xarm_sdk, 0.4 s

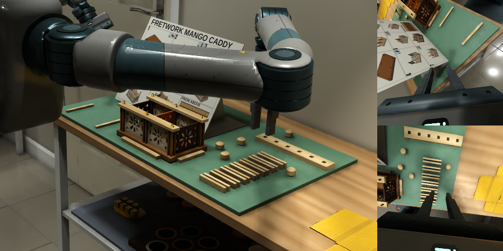R 514 -385 165, 0 0 -100, -1 -100 0, 38. L 592 348 120, 14 -57 -81, -72 50 -48, 42. Camera -596 -1293 747, 64 67 -38, 74 -67 5
right.set_servo_cartesian([513.5, -384.5, 165.4, 180.0, -0.1, -0.5])
right.set_gripper_position(252)
left.set_servo_cartesian([592.5, 348.0, 119.9, -149.6, -19.7, -136.0])
left.set_gripper_position(278)

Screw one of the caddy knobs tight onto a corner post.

right.set_servo_cartesian([513.5, -384.6, 165.4, 180.0, -0.1, -0.5])
left.set_servo_cartesian([702.3, 343.3, 80.7, -163.2, -43.0, -98.7])
